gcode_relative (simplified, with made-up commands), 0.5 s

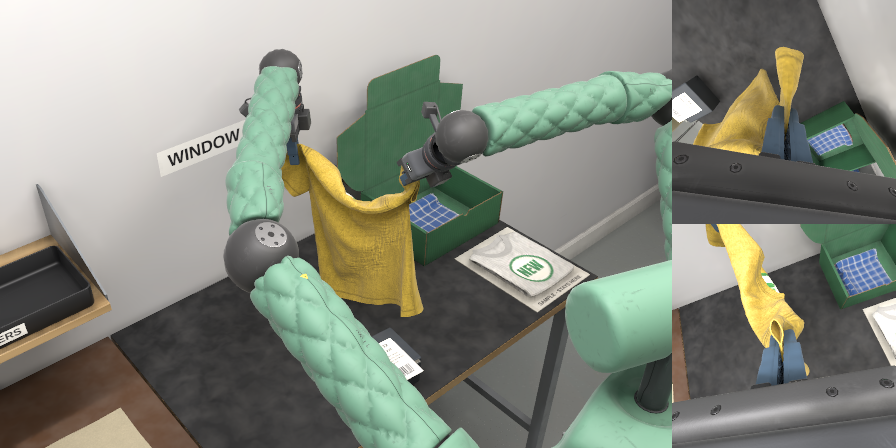R 667 -126 437, 66 -7 -75, -12 -99 -1, 3. L 960 -64 371, -4 -8 -100, 70 -72 3, 3. Base. Camera -199 736 1223, 63 -50 -59, -63 -78 -2

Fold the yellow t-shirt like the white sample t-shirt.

T1 G91 G1 X-18.1 Y9.8 Z-12.8 A-0.6 B-3.6 C3.0 S0.0
T2 G91 G1 X12.8 Y-8.7 Z18.8 A2.5 B-2.5 C-15.1 S0.0
